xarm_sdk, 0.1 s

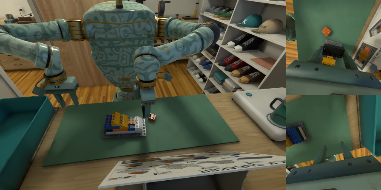R 447 -237 975, 1 0 -100, -6 -100 0, 44. L 509 80 973, 0 1 -100, 100 1 0, 62. Base. Camera 880 20 1366, -75 9 -65, 12 99 0
right.set_servo_cartesian([447.1, -236.5, 974.5, -179.9, -0.5, -3.2])
right.set_gripper_position(343)
left.set_servo_cartesian([509.5, 80.2, 973.5, -179.8, -0.4, 90.4])
left.set_gripper_position(481)
base.move(0.0, 0.0, 0.0)

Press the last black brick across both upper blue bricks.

right.set_servo_cartesian([445.9, -239.2, 973.5, -180.1, -0.3, -3.2])
left.set_servo_cartesian([508.0, 26.0, 972.9, -179.7, -0.4, 89.4])
left.set_gripper_position(406)
